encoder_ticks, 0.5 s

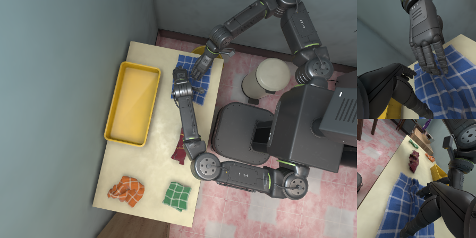R joints 84 64 -88 114 99 -53 -26, 469 -176 63, 4 -1 -100, 33 95 0, 81, tips 12 -9 104, 18 85 106, 3 88 106, -11 89 102, -24 87 86. L joints 95 9 -103 76 101 -42 -5, 549 -112 63, 0 0 -100, -37 93 0, 81, tips 12 9 104, 18 -88 105, 3 -88 106, -11 -89 102, -23 -87 86. Torso joints 588. Base. Camera 499 146 995, 2 -7 -100, -96 -27 0
3002,2778,1051,3348,3177,1446,1749,81,12,-9,104,18,85,106,3,88,106,-11,89,102,-24,87,86,3134,2156,872,2916,3197,1567,1997,81,12,9,104,18,-88,105,3,-88,106,-11,-89,102,-23,-87,86,588,0,0,2048

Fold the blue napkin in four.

2974,2702,1049,3301,3276,1410,1496,81,12,-9,104,18,88,104,3,88,106,-10,89,102,-23,87,86,3032,2065,979,2707,3314,1440,1617,81,13,10,104,18,-88,105,3,-89,106,-11,-89,102,-23,-87,86,587,0,0,2048
